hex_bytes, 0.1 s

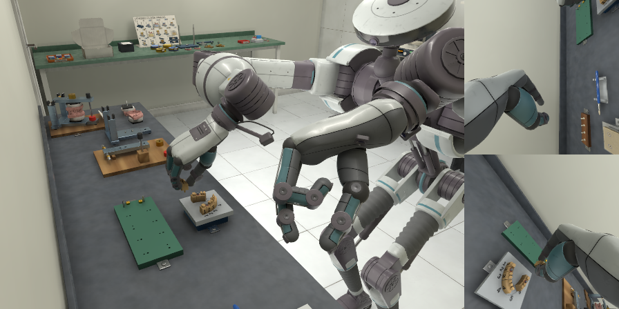R -112 420 715, -27 92 29, -85 -9 -52, 1, tips 22 42 153, 24 73 155, 9 54 82. L 90 263 333, -25 70 -67, 96 8 -27, 10, tips 21 -36 153, 23 -80 155, 9 -55 93. Base. Camera 527, 0 44 90, 100 0 0

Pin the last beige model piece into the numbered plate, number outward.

8347118127B7804757FFF800800800800800800800800800800800800800800800EA5800800800800800800800800800800800800
